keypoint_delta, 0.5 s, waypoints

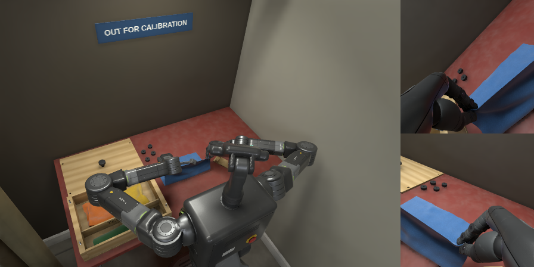R 137 1077 934, -40 90 -16, -60 -12 79, 0, tips 13 39 126, 24 47 125, 6 51 126, -10 43 56, -22 42 51. L -73 1063 825, -7 99 11, 30 12 -95, 0, tips 15 -36 126, 25 -48 125, 8 -50 127, -10 -43 56, -22 -41 51. Base. Camera 2026, 6 69 72, 100 -9 0

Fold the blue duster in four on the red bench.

R476508528510501494510503494t503519493i498493497m499492496r500500500l501500501 L478510533505501485502502494t501479493i497508497m498510495r499500500l500500500 B500500500
